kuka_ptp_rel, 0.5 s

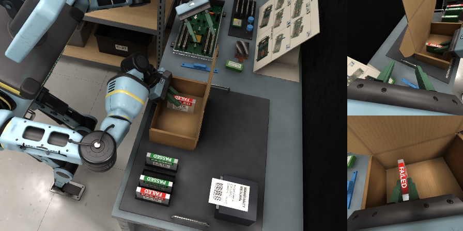R joints 115 3 -86 98 -143 95 89, 566 71 64, 73 1 -68, 2 -100 0, 15. L joints 94 49 -27 103 -98 82 -40, 602 261 216, 56 -54 -62, -82 -33 -46, 56. Torso joints 342. Base. Camera 639 -532 942, -7 52 -85, 97 23 6

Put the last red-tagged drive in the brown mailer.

R: PTP_REL {A1 2.04, A2 0.11, A3 0.33, A4 0.92, A5 2.10, A6 0.80, A7 0.48}
R: GRIP(26.8)
